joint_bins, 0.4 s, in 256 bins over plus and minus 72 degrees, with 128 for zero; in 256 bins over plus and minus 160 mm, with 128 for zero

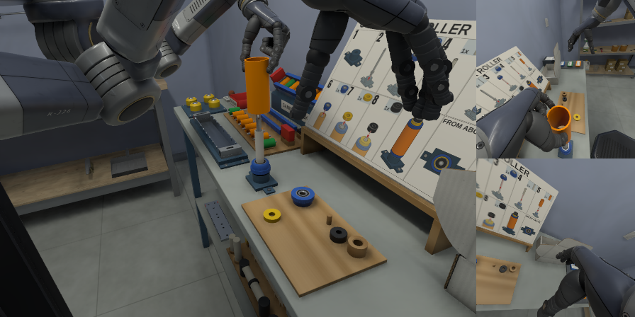R joints -64 82 50 100 -70 -98 -24, 491 -57 307, 0 0 -100, 100 0 0, 96, tips 15 -12 123, 21 106 124, 4 106 125, -13 107 122, -28 104 102. L joints 74 76 -55 93 113 -95 -4, 407 276 286, -27 -38 -88, -80 61 -2, 30, tips 15 -14 124, 15 -74 125, 7 -45 63, -10 -42 56, -22 -41 52. Torso joints 601. Base. Camera 379 -351 412, -4 88 -48, 100 1 -7

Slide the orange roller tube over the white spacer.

128 128 128 128 128 128 128 255 128 128 128 128 128 128 128 128 128 128 128 128 128 128 128 129 124 126 130 125 129 126 39 128 128 128 128 128 128 128 128 128 128 128 128 128 128 128 128 128 128 128
